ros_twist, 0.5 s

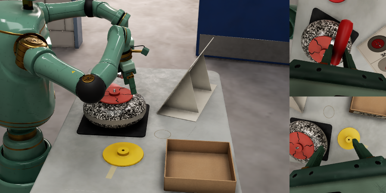R 431 -266 271, 20 2 -98, 5 -100 -1, 80. L 468 47 232, -1 -1 -100, 100 -9 0, 28. Base. Camera 74 -1718 990, 25 86 -46, 96 -27 1

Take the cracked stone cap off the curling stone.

right_twist: {linear: {x: -0.010, y: 0.220, z: -0.057}, angular: {x: 0.00, y: -0.28, z: 0.09}}
right_gripper: {position: 0.080}
left_twist: {linear: {x: 0.096, y: 0.166, z: 0.001}, angular: {x: -0.01, y: -0.01, z: -0.87}}
left_gripper: {position: 0.000}
cmd_vel: {linear: {x: 0.000, y: 0.000}, angular: {z: 0.000}}
